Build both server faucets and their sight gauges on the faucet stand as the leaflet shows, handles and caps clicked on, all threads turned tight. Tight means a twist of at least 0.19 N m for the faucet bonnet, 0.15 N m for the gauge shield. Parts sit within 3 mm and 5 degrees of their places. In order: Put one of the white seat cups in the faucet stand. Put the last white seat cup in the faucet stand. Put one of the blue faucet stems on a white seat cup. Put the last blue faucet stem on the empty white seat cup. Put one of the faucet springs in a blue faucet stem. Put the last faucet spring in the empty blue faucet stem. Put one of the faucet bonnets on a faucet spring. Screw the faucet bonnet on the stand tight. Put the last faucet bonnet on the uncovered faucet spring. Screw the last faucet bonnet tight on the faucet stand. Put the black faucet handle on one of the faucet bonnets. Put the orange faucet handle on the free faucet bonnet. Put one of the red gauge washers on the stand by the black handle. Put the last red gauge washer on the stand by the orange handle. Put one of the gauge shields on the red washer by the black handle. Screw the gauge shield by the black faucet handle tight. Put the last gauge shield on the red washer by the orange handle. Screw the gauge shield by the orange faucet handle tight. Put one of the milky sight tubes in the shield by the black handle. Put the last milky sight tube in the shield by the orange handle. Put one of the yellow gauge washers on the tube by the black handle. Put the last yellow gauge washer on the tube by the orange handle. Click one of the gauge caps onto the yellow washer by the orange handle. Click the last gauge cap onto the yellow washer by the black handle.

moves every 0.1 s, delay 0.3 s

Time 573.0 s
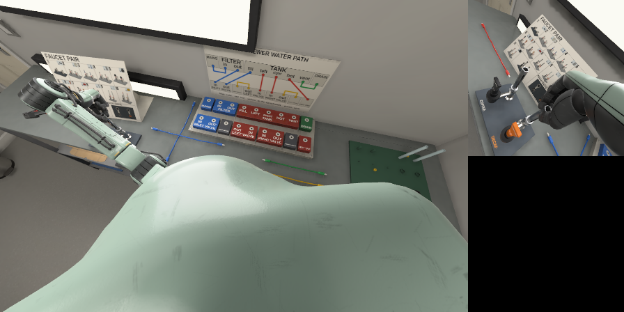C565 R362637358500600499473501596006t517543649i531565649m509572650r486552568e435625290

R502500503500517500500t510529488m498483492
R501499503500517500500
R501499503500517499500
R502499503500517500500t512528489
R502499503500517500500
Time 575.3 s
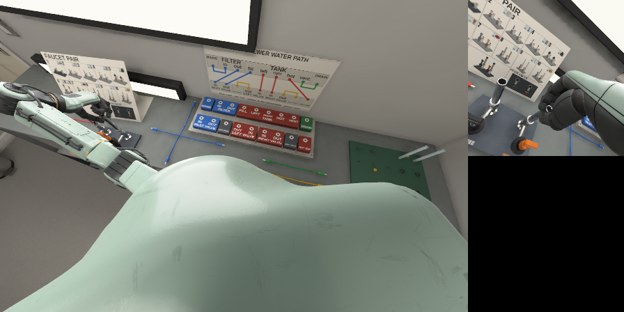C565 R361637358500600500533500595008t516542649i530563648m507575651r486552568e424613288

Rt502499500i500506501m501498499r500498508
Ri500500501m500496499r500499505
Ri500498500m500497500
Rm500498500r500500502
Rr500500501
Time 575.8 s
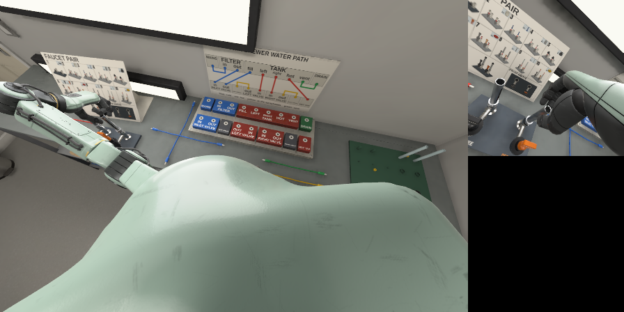C565 R361637358500600500533500594025t519535648i530578650m508580650r487549576e424613289

R500500500t500498500i500502500m500501500
Rt500496500i500504500m500504500
hold
hold
hold
R501496501500498500500
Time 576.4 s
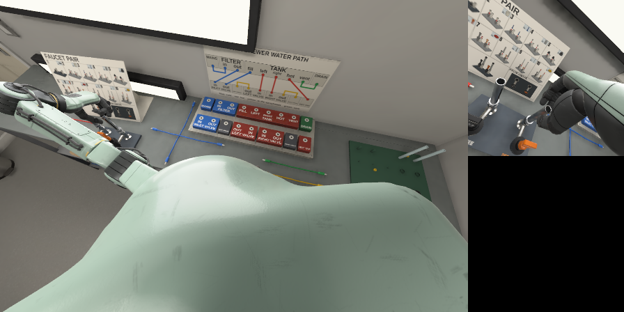C565 R361637358500600500533500594025t519534648i530578650m508578650r486548580e424613289

R502492501500494500500
R502487501500491500500
R501484500500490500500
R500485500500491500500
R500488500500491500500
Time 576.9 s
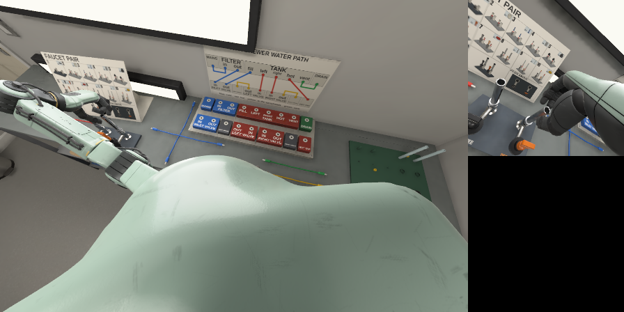C565 R361635358500600500529500596029t519532648i530580650m508581650r486548580e425613289

R500493500500494500500
hold
R501500501
hold
hold
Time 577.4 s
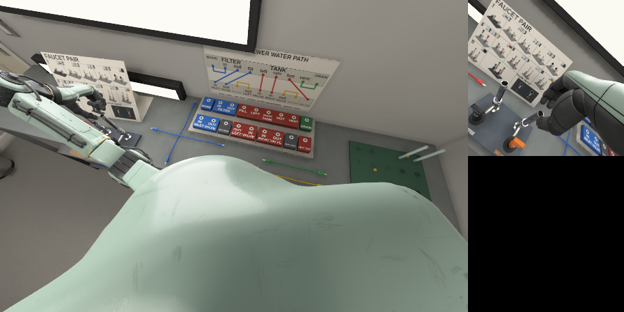C565 R361628358500600500513500599029t519532648i530580650m508581650r486548580e425614290

Rt500497501i500505501m500497499
Rt500485503i498518503m499484487
Rt500469502i496532502m498475467
Rt500463498i492535498m499476454
Rt500471496i493526495m500492460
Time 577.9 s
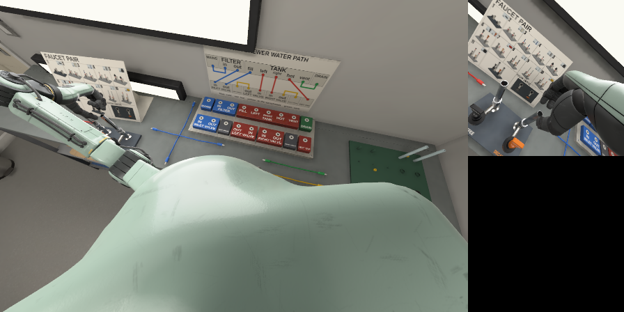C565 R362628359500600500513500599032t519530649i530583651m508578649r486548580e426614290

Ri494512496m501498479
Rm501498492
Rm501499494
hold
Rt500505501i499500500
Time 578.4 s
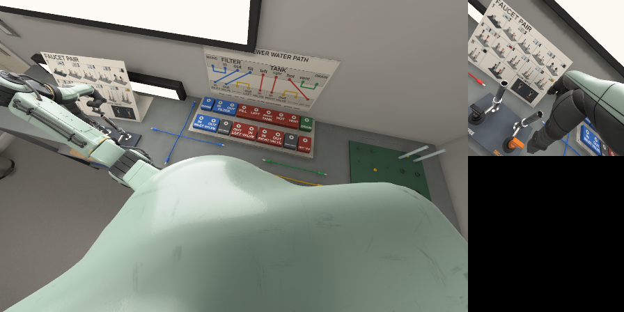C565 R362628359500600500513500599080t519488648i521621650m507553595r486548580e426614290

R508498500501499500500t500509501i499497500
R519495499502498500500t500511501i499494500
R531495499503497500500t500511500i500491500
R540498499503496500500t500510500i500490500
R547500499504495499500t500511500i500490500
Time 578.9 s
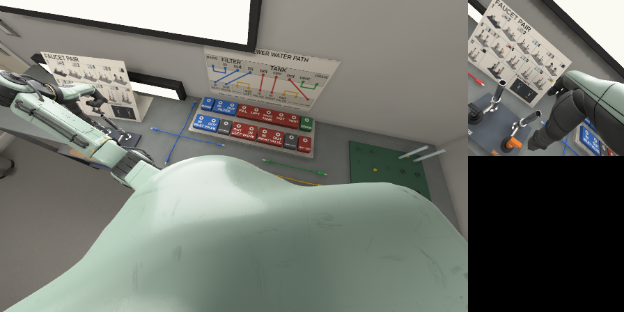C565 R364628359500600501512499599071t519495649i519618650m508553589r486548580e427615289

R552501499505494499500t500511500i500490500
R551501499505494499500t500511500i500490500
R547500500504495499500t500510500i500490500
R541500500504496499500t500510500i500489500
R536501499503497499500t500509500i500489500
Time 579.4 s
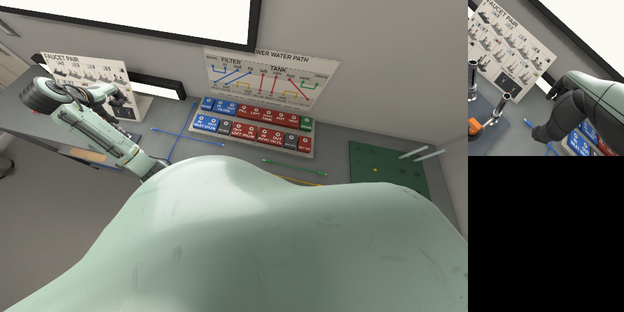C565 R388627358499600509503491600046t519512649i519601650m508553589r486548580e440631287

R531501499503497499500t500509500i500489500
R525500500502497499500t500509500i501489500
R515500500501499500500t500510500i500493500
R506500500t501500499i501496499
Rt501508498i502488497m500500498r500500498
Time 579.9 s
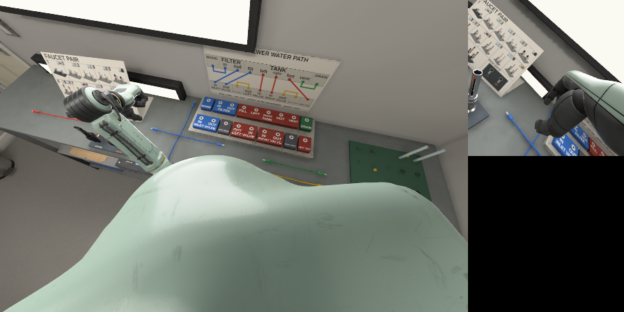C565 R408627358499599517495483598023t519526649i520584650m508553589r486548580e454642284

Rt500501500i500498500m500500501r500500501
Rt500502501m500500501r500500501
Rt500502500i500499500m500500501r500500501
Rt500501500i500502500 B500500496
B500500491
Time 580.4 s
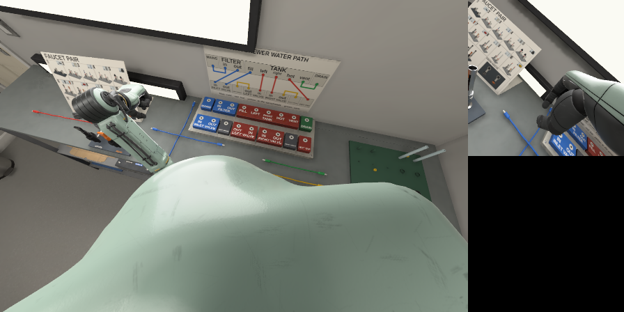C565 R411627358499599517495483598010t520534648i521575649m508552589r486548579e457644284

B500500485
B500500480
R501500501 B500500474
B500500469
B500500465
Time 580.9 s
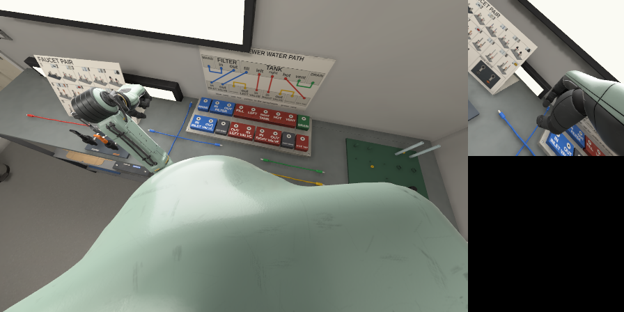C565 R411627358499599517495483598011t520535648i521577650m508552589r486548580e456644283

B500500460
R501500500 B500500455
B500500451
B500500448
B500500444
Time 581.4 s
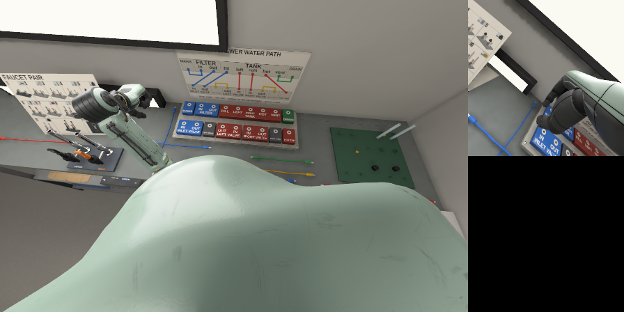C565 R411627358499599517495483598011t520535648i521578650m508552589r486548580e456644283

B500500441
B500500438
B500500436
B500500434
B500500433
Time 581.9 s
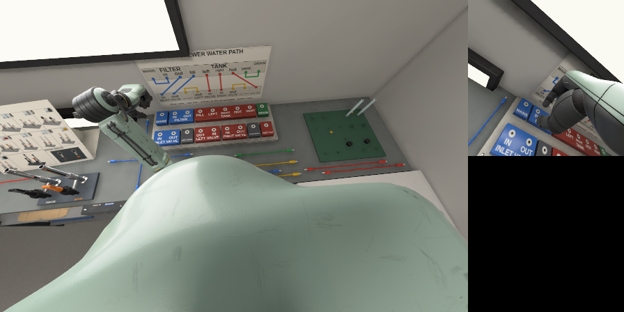C565 R411627358499599517495483598011t520535648i521578650m508552589r486548580e456644283

B500500432
B500500431
R501500500 B500500431
B500500431
B500500432
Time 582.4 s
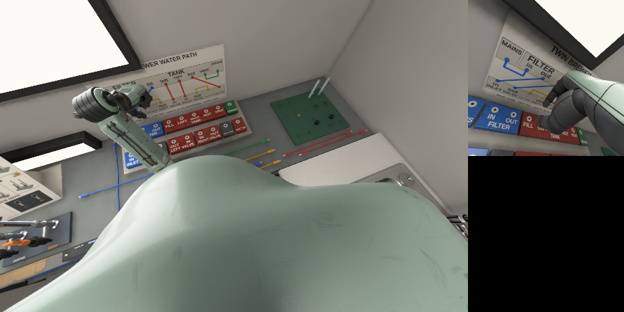C565 R411627358499599517495483598011t520535648i521578650m508552589r486548580e455644282

B500500434
B500500435
B500500438
B500500440
B500500442
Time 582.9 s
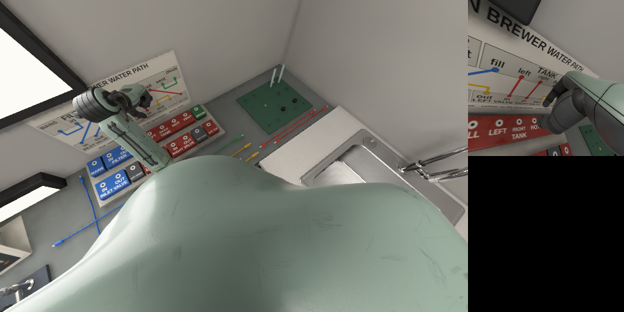C565 R412627358499599517495483598011t520535648i521578650m508552589r486548580e455644282

B500500446
B500500450
R499499500 B500500454
B500500458
B500500463
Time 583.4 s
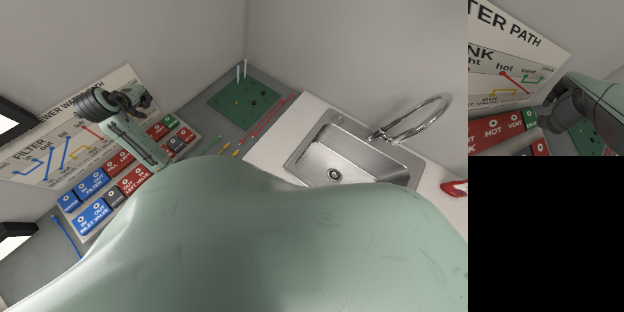C565 R412627358499599517495483598011t520535648i521578650m508552589r486548580e456644283

B500500467
R500500499 B500500472
B500500478
B500500483
R499500499 B500500488
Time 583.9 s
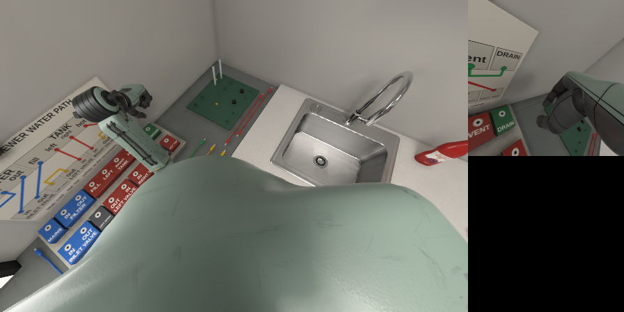C565 R411627358499599517495483598011t520535648i521578650m508552589r486548580e456644283

B500500494
B502500495
B508500484
B516499470
R501502504 B521499460
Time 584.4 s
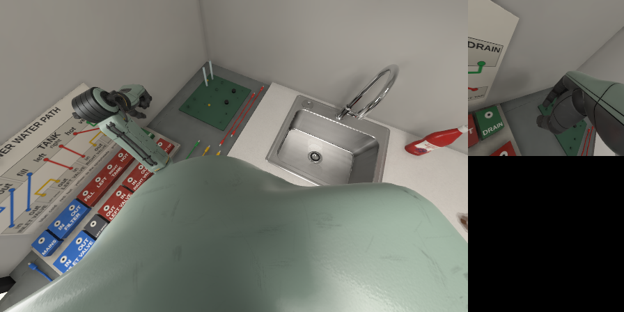C565 R411627358499599517495483598011t520535648i521578650m508552589r486548580e456644284

R501502505 B522499461
B518499469
B510500482
R499498495
hold
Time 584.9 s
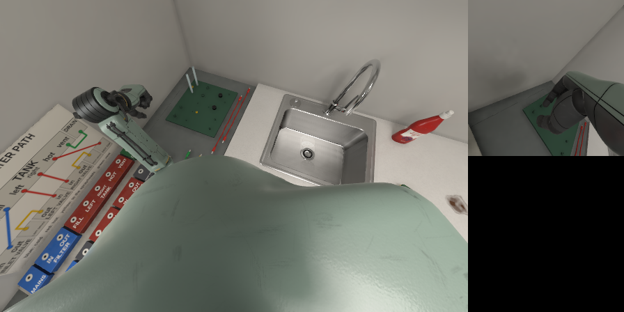C566 R411627358499599517495483598011t520535648i521578650m508552589r486548580e456644281

hold
hold
R501501504
R504501512500499500500
R507502522500498500500
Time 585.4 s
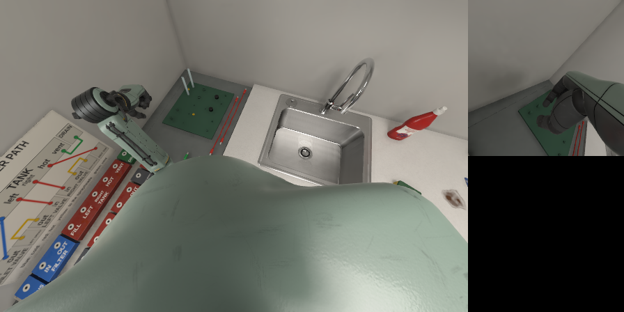C565 R411627358499599517495483598011t520535648i521578650m508552589r486548580e457644284

R511504533499497500500
R514506543499496500500
R516506551499495500500
R518507556499494500500
R518506558500494500500
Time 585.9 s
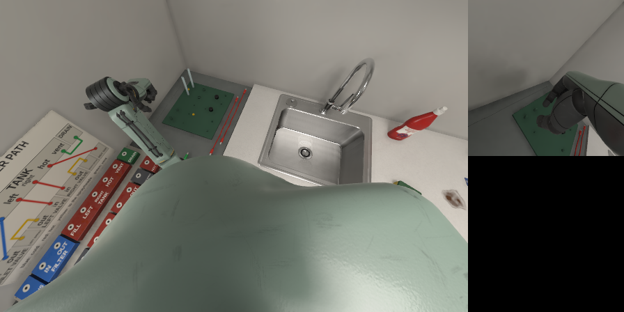C565 R415628369499599516491484598011t520535648i521578650m508552589r486548580e459642289

R519507559500495500500
R519507560500495501500
R519507560500494501500
R519507559500494500500
R518506557500495500500
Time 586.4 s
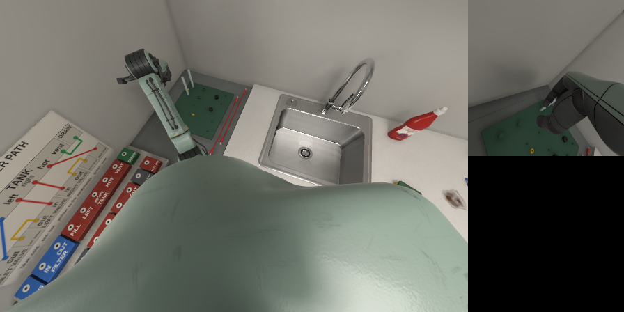C565 R425632400498599513481487597011t520535648i521578650m508552589r486548580e466636305

R517505552501496500500
R515505548501496501500
R514505543501496501500
R513504539501496500500
R510506533501497500500
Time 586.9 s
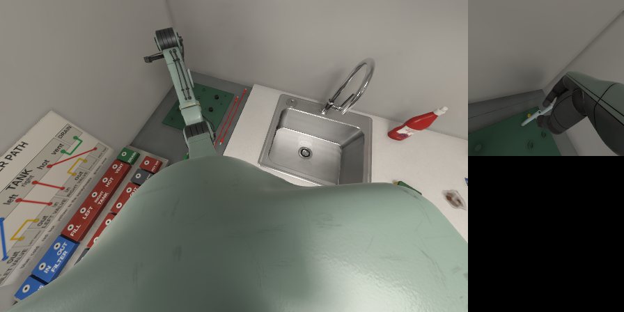C565 R435636430498599510471490595011t520535648i521578650m508552589r486548580e473621322

R507509527501497500500
R504512518
R502513510501500500500
R500510504
hold
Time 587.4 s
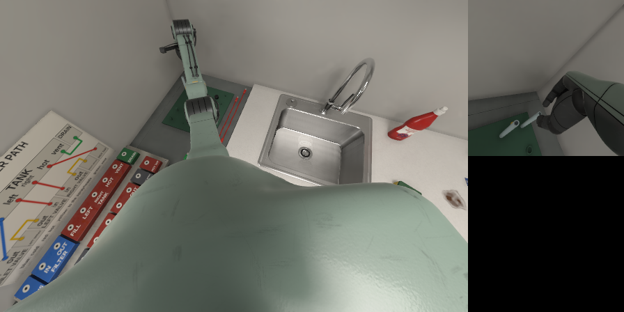C565 R441640449497600509465491593011t520535648i521578650m508552589r486548580e477604334

hold
hold
hold
R499500500
hold
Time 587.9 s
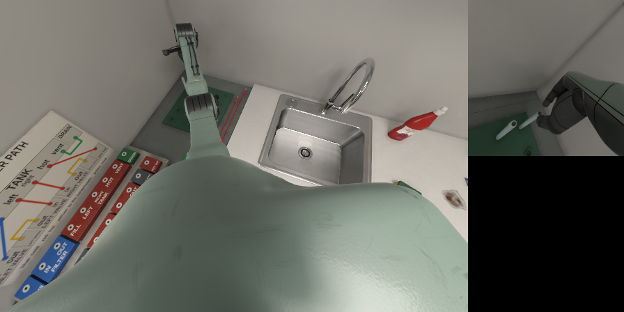C565 R441643451497599510465490593011t520535648i521578650m508552589r486548580e478602336

R499499500
hold
hold
hold
R501505501
R501510501500499500500
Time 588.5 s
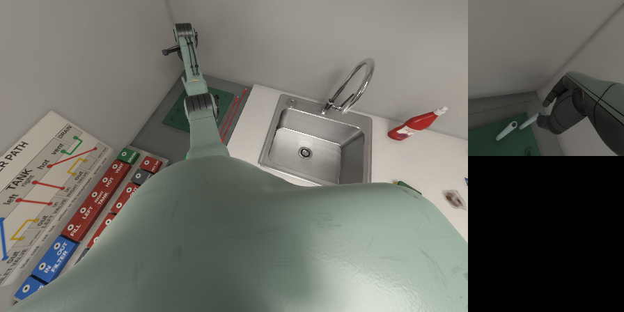C565 R441643451497599510465490593011t520535648i521578650m508552589r486548580e477601336

R501511501
R500511500
R500509500
R500507500
hold
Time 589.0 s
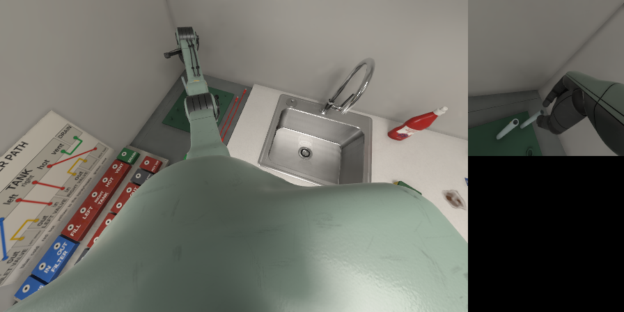C565 R441647451497599509465490593011t520535648i521578650m508552589r486548580e478601336

hold
R500500500t500501500i500499500
Rt500504500i500496500
hold
Rt499504500i500496500
Rt499503500i500496500
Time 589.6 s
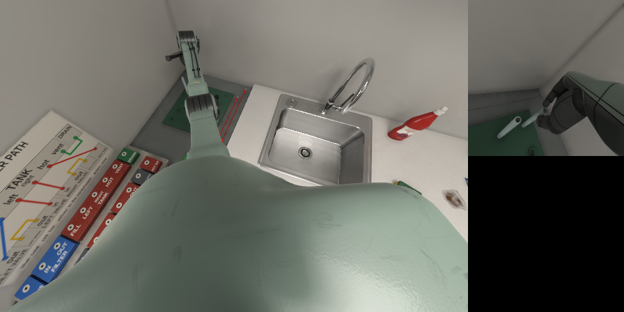C565 R441650451497599510465490593010t520535648i521577650m508552589r486548580e478602336

Rt500503500i501496500
Rt500503500i500496500
Rt500504500i500496500
Rt500502499i500498499
Rt501506498i501493497m500500498r500500497
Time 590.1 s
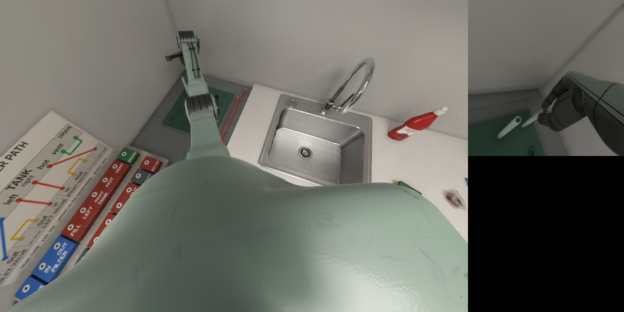C565 R441650451497599510465490593002t519541648i521571650m508552589r486548580e478602336

Rt501511496i502488495m500499496r500500496
Rt502513496i502488496
Rm500500496r500500496
Rm500500496
Rm500500496r500500497
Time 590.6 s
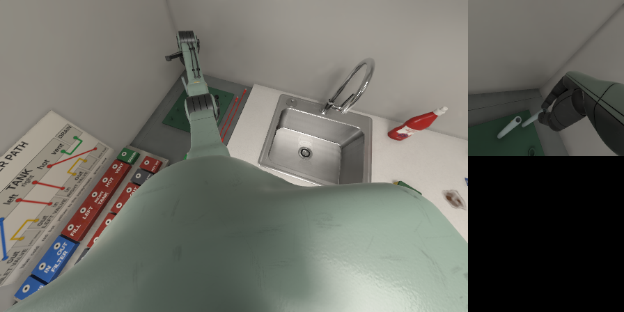C565 R441650451497599510465490593000t519542648i522569649m508552587r487548577e478602336

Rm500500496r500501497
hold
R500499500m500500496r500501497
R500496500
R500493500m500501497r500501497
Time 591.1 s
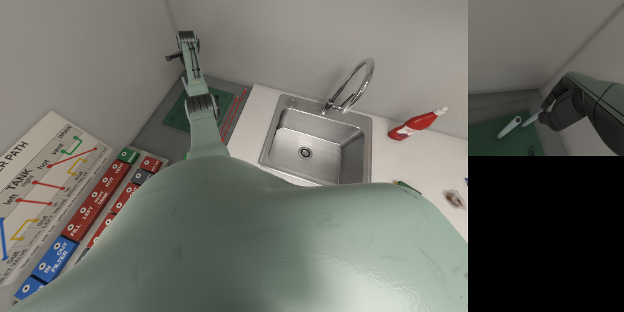C565 R441650451497599510465490593000t519543648i522569649m508552581r486549572e478602336

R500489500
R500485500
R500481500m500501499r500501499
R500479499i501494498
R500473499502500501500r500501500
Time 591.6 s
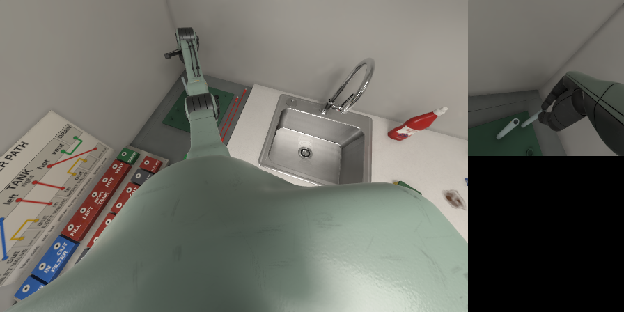C565 R441646451497599510465490593000t520544647i522567649m508553577r486550568e478602336

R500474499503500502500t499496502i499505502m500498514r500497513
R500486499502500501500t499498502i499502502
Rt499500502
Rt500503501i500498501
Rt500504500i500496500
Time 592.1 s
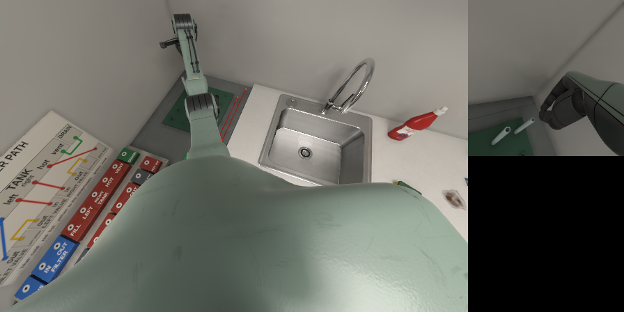C565 R441634451495599513465486593000t520547647i522565649m508552584r487549574e478601336

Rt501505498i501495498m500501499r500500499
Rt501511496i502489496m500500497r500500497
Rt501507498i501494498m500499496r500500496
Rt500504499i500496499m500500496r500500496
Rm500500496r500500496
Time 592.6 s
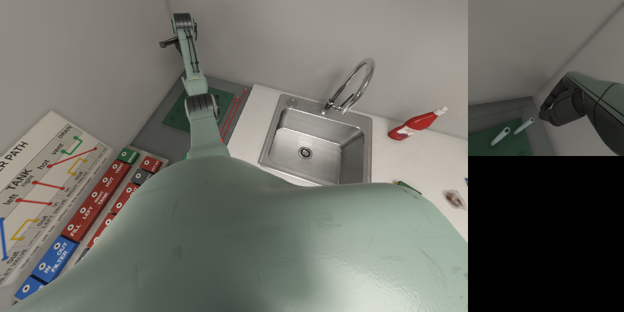C565 R441634451495599513465486593000t519548648i522564650m508552589r486548579e478602336

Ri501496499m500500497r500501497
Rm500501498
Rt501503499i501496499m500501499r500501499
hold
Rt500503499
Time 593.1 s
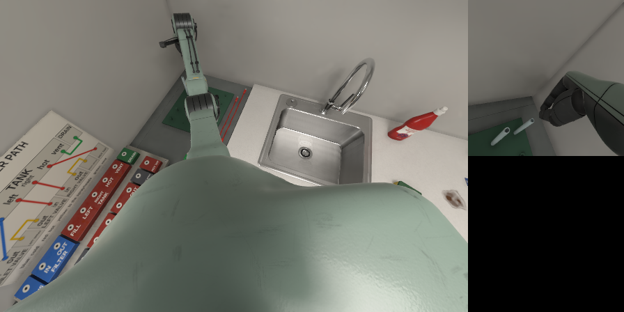C565 R441634451495599513465486593000t519549648i522564650m508552583r486549573e478602336

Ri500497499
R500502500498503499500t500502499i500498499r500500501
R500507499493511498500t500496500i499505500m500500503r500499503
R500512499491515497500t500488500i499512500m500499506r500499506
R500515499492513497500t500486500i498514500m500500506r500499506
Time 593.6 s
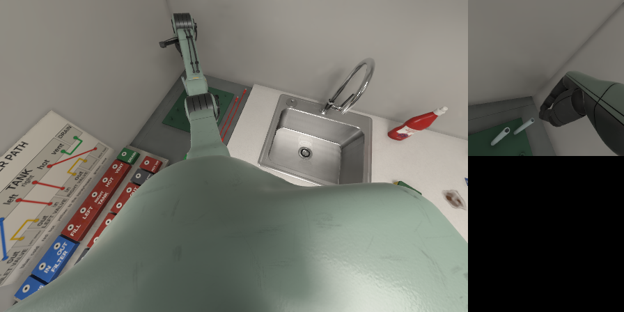C565 R441634451495599513465487593000t519548649i522564650m508553582r486550573e478602336

R500514499495508498500m500500503
R500513500498504499500m500500502
R501511500t500499500
hold
R500501500
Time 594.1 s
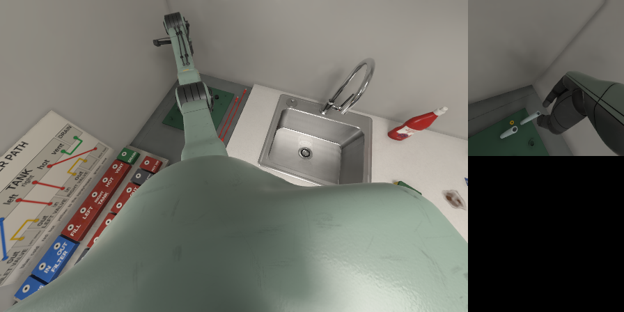C565 R441641450500600500484500599012t519534648i520578650m508553589r486548580e474593338

hold
hold
R499505502
R499510504500500501500
R499512503
R500513502
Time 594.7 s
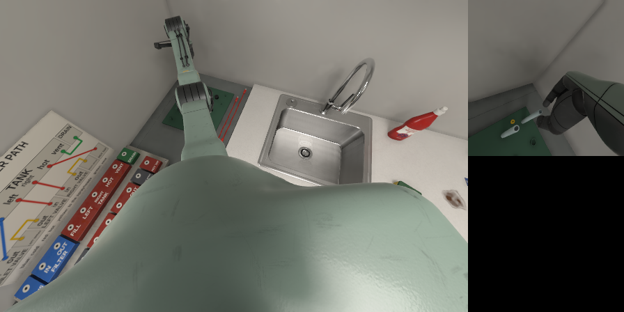C565 R441643450501600500485500599012t519534648i520578650m508552590r486548580e473593338

R500512500
R500508500
R500504500
hold
hold
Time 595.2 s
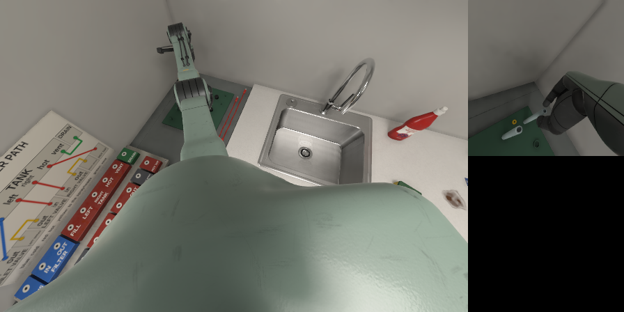C565 R441649451500600500485500599012t519534648i520578650m508552590r486548580e473590339

Rt500503500i500497500
Rt500505500i500496500
Ri500495500
Rt500504500i500495500
Rt500504500i501495500
Ri501495500
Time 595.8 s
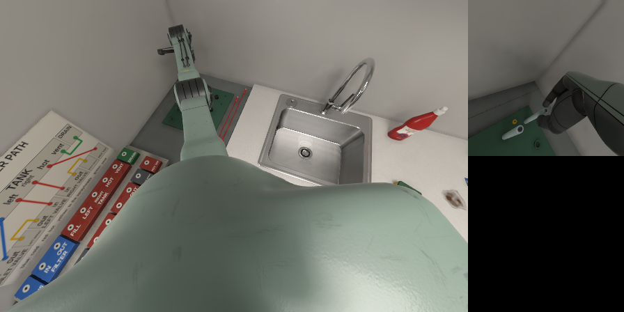C565 R441650451500600500485500599009t519536648i521576650m508552590r486548580e473590339

Rt500504500i501495500
Rt500502499i500497499
Rt501508498i501492497m500500497r500501497
Rt502513496i502486495m500499496r500500496
Rt502515495i503486494
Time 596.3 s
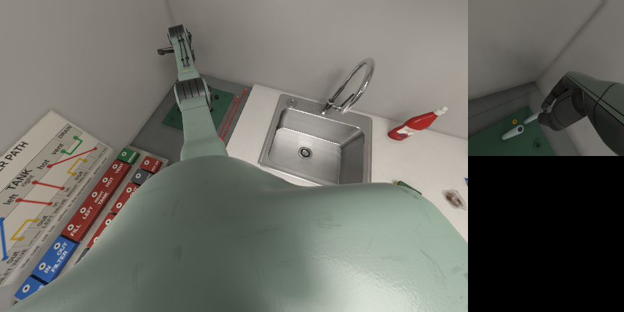C565 R441650451500600500485500599001t519541649i522570651m508552590r486548580e473590339

Rt502515495i503485495m500500496r500500497
Ri502486495m500500496r500500497
Rt501510497i501490497m500500496r500500497
Rt501505499i500494498m500500496r500501497
R500499500m500500496r500501497
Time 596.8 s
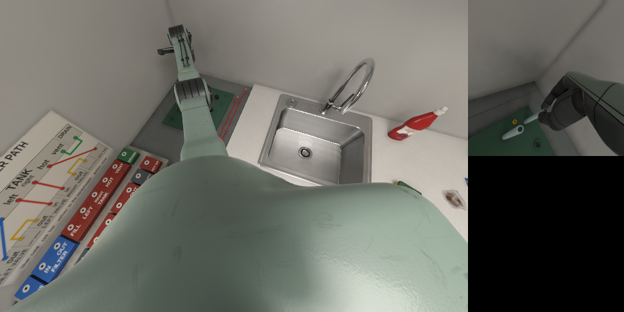C565 R441650451500600500485500599000t519543648i523568650m508552585r486548576e473590339

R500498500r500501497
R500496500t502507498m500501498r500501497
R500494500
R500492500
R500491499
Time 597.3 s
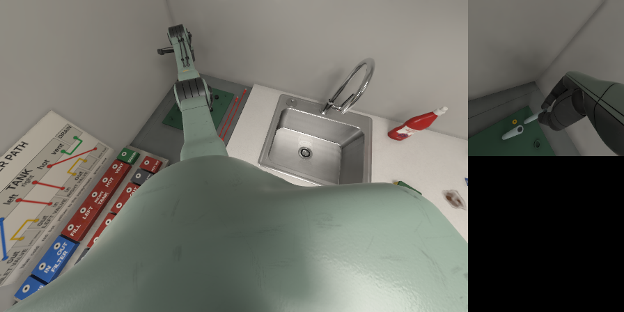C565 R441650451500600500485500599000t519541649i522568650m508552579r486550571e473590339

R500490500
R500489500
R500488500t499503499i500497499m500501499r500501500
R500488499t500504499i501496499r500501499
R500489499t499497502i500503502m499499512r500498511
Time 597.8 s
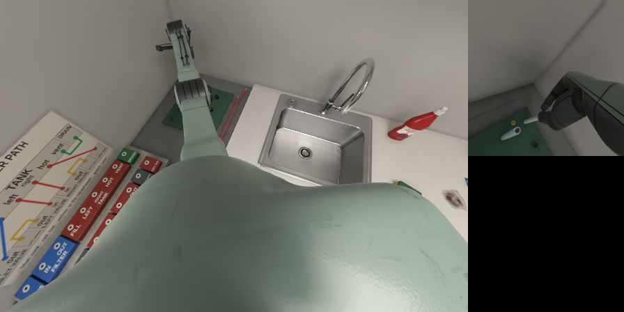C565 R441646451500600500485500599000t521546647i522564649m508553578r486550569e473590339

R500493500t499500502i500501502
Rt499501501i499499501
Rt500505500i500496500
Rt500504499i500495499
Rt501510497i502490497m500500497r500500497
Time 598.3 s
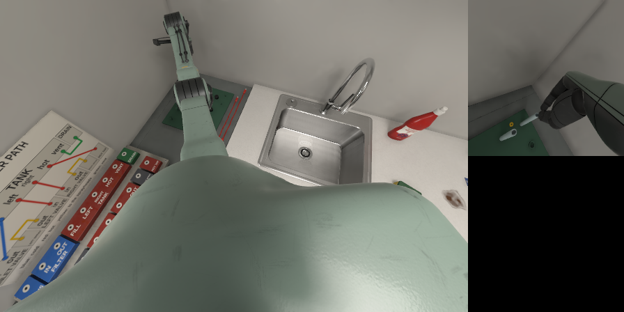C565 R441640451500600500485500599000t520545649i522566650m508552587r487548577e473590339

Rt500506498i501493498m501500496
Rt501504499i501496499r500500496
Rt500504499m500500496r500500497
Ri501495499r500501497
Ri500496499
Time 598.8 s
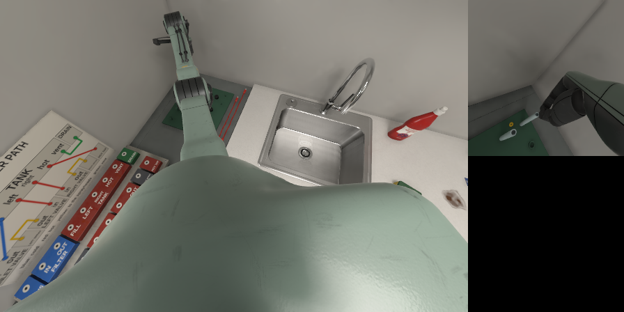C565 R441640451500600500485500599000t519548649i522563651m508552587r486549577e473590339

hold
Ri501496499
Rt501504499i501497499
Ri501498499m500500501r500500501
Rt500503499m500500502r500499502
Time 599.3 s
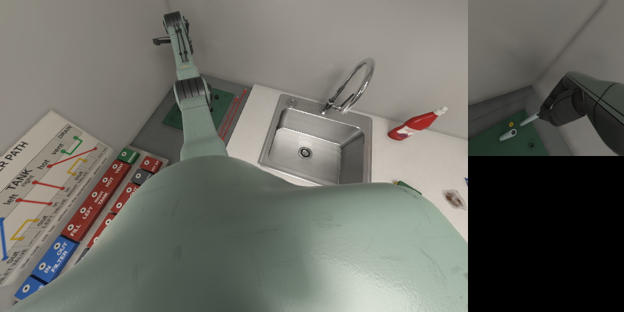C565 R441640451500600500485500599000t519548649i522563650m508552583r486550573e473590339

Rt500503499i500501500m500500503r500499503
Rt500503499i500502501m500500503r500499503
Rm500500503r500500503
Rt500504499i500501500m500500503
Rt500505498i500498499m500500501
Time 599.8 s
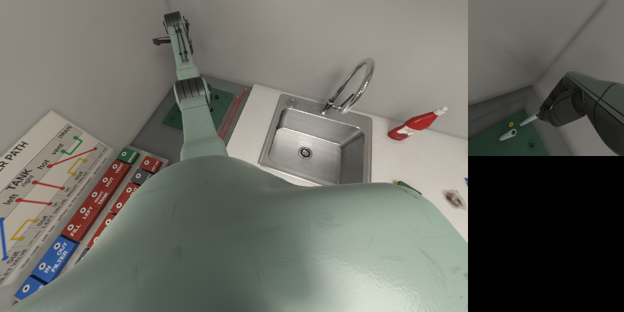C565 R441640451500600500485500599000t519546649i523561650m508552585r486549575e473590339

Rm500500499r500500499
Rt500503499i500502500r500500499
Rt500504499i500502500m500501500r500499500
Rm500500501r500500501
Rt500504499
